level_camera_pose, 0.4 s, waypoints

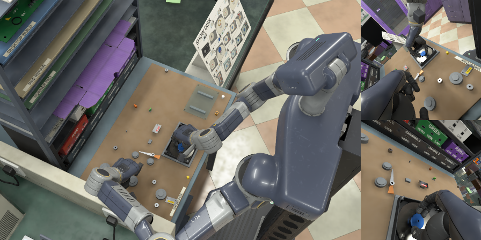R 44 1441 678, 0 100 0, -66 0 75, 26, tips 17 27 124, 23 69 125, 6 68 125, -10 43 56, -22 42 51. L -135 1375 513, 0 100 0, -58 0 -82, 21, tips 17 -21 107, 17 -72 108, 6 -44 74, -10 -41 66, -22 -39 59. Base. Camera 2359, 2 88 48, 100 -3 0
R511860419500600500434500575026t500500500i500500500m500500500r500500500l500500500 L466844378500600500442500418021t500500500i500500500m500500500r500500500l500500500 B500500500

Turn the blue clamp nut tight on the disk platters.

R511861420500600500408500540039t499492500i500507500m500507500r500499502l500500502 Lt500499500
